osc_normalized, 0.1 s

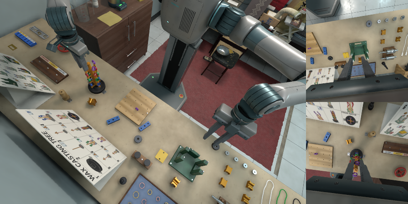R 656 -230 1073, -3 -1 -100, 0 -100 1, 21. L 606 454 1120, 26 0 -97, 0 100 0, 35. Base. Camera 906 287 1696, -44 -18 -88, -58 81 12

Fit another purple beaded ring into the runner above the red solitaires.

[0.000, -0.001, -0.009, 0.000, 0.000, 0.000, 1.00, 0.000, 0.000, 0.000, 0.000, 0.000, 0.000, 0.46, 0.000, 0.000, 0.000]
